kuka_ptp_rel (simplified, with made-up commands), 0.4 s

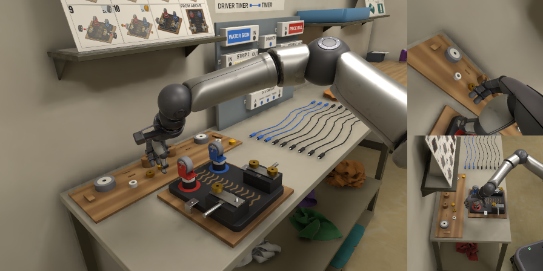R joints 126 41 48 89 -98 -65 78, 600 -224 98, -2 1 -100, 85 -52 -2, 35, tips 13 16 104, 20 64 105, 5 63 105, -9 34 55. Torso joints 703. Base. Camera 247 249 426, 40 -82 -40, -91 -42 -5

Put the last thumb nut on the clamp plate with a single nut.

PTP_REL {A1 -18.05, A2 -3.00, A3 12.54, A4 -31.86, A5 21.08, A6 10.42, A7 -53.20}
GRIP(35.6)
SET_thumb({thumb_x -0.6, thumb_y -1.4, thumb_z 0.0})
